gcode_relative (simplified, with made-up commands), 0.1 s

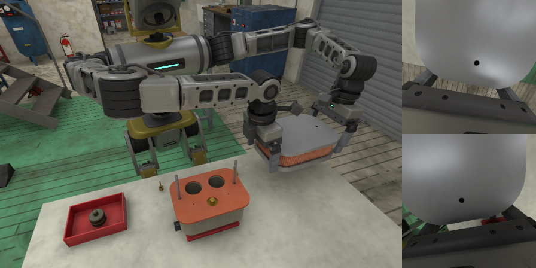R 390 162 115, 2 13 -99, 99 -14 0, 110. L 419 366 120, -2 -15 -99, -99 14 0, 110. Base. Camera 734 -176 521, -74 33 -59, 43 90 -3

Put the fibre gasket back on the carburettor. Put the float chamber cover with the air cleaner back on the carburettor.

T1 G91 G1 X-0.2 Y-4.3 Z19.6 A0.0 B0.0 C0.0 S109.6
T2 G91 G1 X0.9 Y-3.4 Z18.7
